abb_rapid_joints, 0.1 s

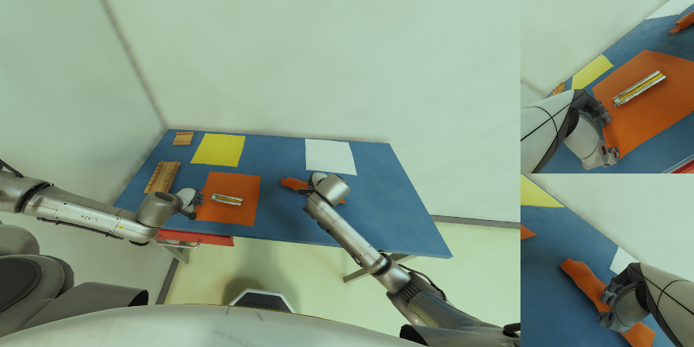R joints 16 26 -40 117 -1 -84 52, 568 -165 170, 6 -1 -100, 100 -5 6, 18, tips 16 34 135, 24 67 135, 7 71 137, -11 68 131. L joints 54 77 -113 133 -8 -58 115, 441 298 162, -1 -1 -100, -100 -1 1, 44, tips 14 -21 134, 25 -81 135, 7 -80 135, -12 -82 132. Torso joints 849. Base. Head 6 50. Camera 131 9 795, 64 7 -77, 11 -99 0
T_ROB_R: MoveAbsJ [15.5,25.9,-39.7,116.5,-1.4,-84.2,52.2], vmax, fine, tool0;
T_ROB_R: g_MoveTo 18.2;
T_ROB_R: Set_thumb [15.9,34.4,134.6];
T_ROB_R: Set_index [24.2,66.9,135.4];
T_ROB_R: Set_middle [7.1,70.8,136.8];
T_ROB_R: Set_ring [-11.4,67.5,131.1];
T_ROB_L: MoveAbsJ [53.9,77.3,-112.9,133.0,-7.9,-58.4,115.2], vmax, fine, tool0;
T_ROB_L: g_MoveTo 43.6;
T_ROB_L: Set_thumb [13.7,-20.8,133.8];
T_ROB_L: Set_index [24.7,-81.0,135.2];
T_ROB_L: Set_middle [6.7,-80.2,134.9];
T_ROB_L: Set_ring [-11.5,-82.0,131.7];
Set_torso [849.2];
Set_base [0.0,0.0,0.0];
Set_head [6.0,50.1];

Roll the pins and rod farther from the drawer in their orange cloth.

T_ROB_R: MoveAbsJ [16.4,25.7,-39.2,118.4,-0.6,-86.9,51.8], vmax, fine, tool0;
T_ROB_R: g_MoveTo 20.7;
T_ROB_R: Set_thumb [15.9,32.9,134.6];
T_ROB_R: Set_index [25.3,67.9,135.4];
T_ROB_R: Set_middle [7.1,68.8,135.8];
T_ROB_R: Set_ring [-11.4,68.5,131.1];
T_ROB_L: MoveAbsJ [53.8,77.3,-112.9,133.0,-8.0,-58.4,115.2], vmax, fine, tool0;
T_ROB_L: g_MoveTo 43.9;
T_ROB_L: Set_thumb [13.9,-21.2,133.8];
T_ROB_L: Set_middle [6.7,-80.3,134.9];
T_ROB_L: Set_ring [-11.5,-81.8,131.7];
Set_head [6.1,50.1];
